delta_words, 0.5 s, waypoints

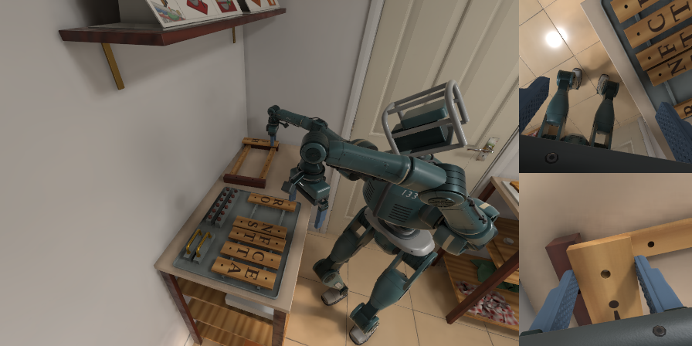R 83 763 1342, 1 100 0, -25 0 -97, 58. L 126 495 475, 0 100 0, -49 0 87, 110. Base. Camera 854, -1 60 80, 100 1 0

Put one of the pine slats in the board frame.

R left 5 down 30 away 1 ccw 1 tipleft 3 close 10 L right 0 B500500500
